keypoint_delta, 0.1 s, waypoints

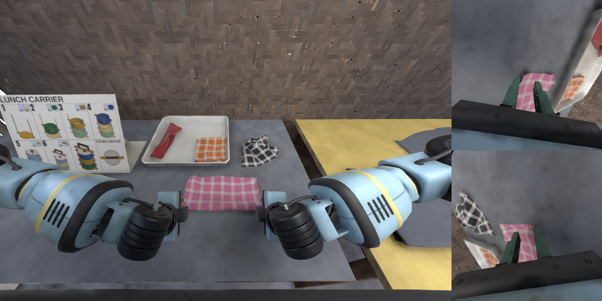R 122 464 206, -1 83 56, 1 56 -83, 26. L -146 464 205, -2 82 57, -1 -57 82, 26. Base. Head 0 46. Camera 1308, 0 72 70, 100 0 0

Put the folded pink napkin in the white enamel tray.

R500481516500518481501513467 L498482516502518481502512467 B500500500 E499500
